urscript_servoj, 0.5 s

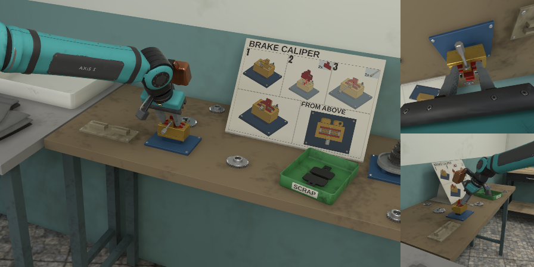R joints 48 -6 112 21 47 -41, 522 -430 87, 49 -16 -86, 31 95 0, 35. Camera -722 -552 699, 89 2 -46, 5 -100 5
servoj([0.8435, -0.0964, 1.9610, 0.3629, 0.8285, -0.7137])
rq_move(173)

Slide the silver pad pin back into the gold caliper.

servoj([0.8982, -0.1673, 2.0550, 0.4160, 0.8090, -0.8055])
rq_move(190)
